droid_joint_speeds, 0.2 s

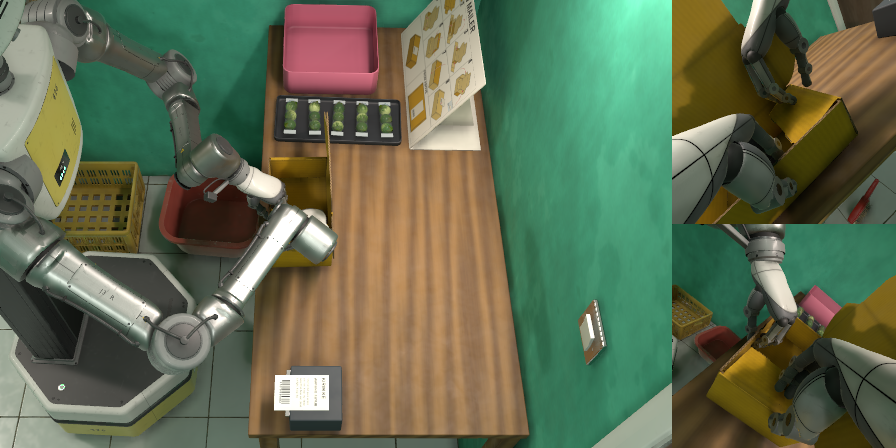R joints 56 36 -61 93 88 -60 -40, 620 -30 890, 2 1 -100, -10 99 1, 26, tips 15 30 134, 25 73 136, 7 72 135, -11 72 131. L joints 24 30 -61 119 -4 -83 66, 527 70 846, 9 -1 -100, -99 12 -9, 0, tips 17 -41 133, 25 -57 135, 7 -54 135, -11 -51 130. Torso joints 784. Base. Camera 668 -899 2418, 1 52 -85, 100 4 4

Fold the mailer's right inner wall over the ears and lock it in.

[-0.12, -0.13, -0.06, -0.21, -0.07, 0.10, -0.18, 0.74, 0.000, 0.000, 0.000, 0.000, -0.010, 0.002, 0.000, 0.000, 0.000, 0.000, 0.000, 0.000, 0.00, 0.00, 0.00, 0.00, 0.00, 0.00, 0.00, 0.99, 0.005, 0.027, 0.006, -0.003, -0.025, 0.005, 0.000, -0.010, 0.000, 0.000, -0.006, 0.000, 0.000, 0.000, 0.000, 0.00]
